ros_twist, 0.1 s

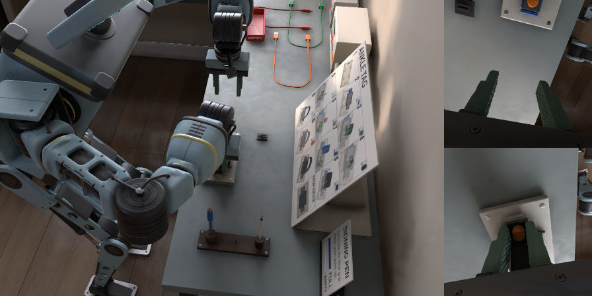R 435 -94 39, -1 14 -99, -100 -6 0, 21. L 419 125 109, 0 0 -100, -100 -7 0, 50. Base. Camera 616 -924 1054, -13 66 -74, 98 20 0

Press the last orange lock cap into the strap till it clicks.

right_twist: {linear: {x: 0.001, y: -0.005, z: 0.085}, angular: {x: 0.00, y: 0.00, z: 0.00}}
right_gripper: {position: 0.021}
left_twist: {linear: {x: 0.000, y: 0.000, z: 0.000}, angular: {x: 0.00, y: 0.00, z: 0.00}}
left_gripper: {position: 0.050}
cmd_vel: {linear: {x: 0.000, y: 0.000}, angular: {z: 0.00}}
